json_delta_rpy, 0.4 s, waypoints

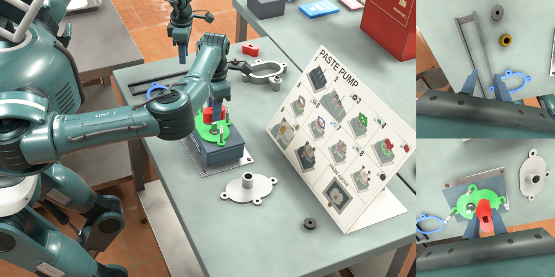R 491 31 144, 1 -1 -100, 22 -98 1, 26. L 449 375 103, 1 0 -100, -25 -97 0, 36. Base. Camera 303 -1039 1044, 12 73 -68, 99 -16 0

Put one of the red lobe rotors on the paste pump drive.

{"right": {"position": {"x": 0.6, "y": 1.7, "z": -5.2}, "rotation": {"roll": 0.0, "pitch": 0.0, "yaw": 0.5}, "grip": 0.00}, "left": {"position": {"x": 0.2, "y": -0.1, "z": 0.1}}, "base": {"forward": -0.2, "left": -0.1, "turn_left": 0.0}}
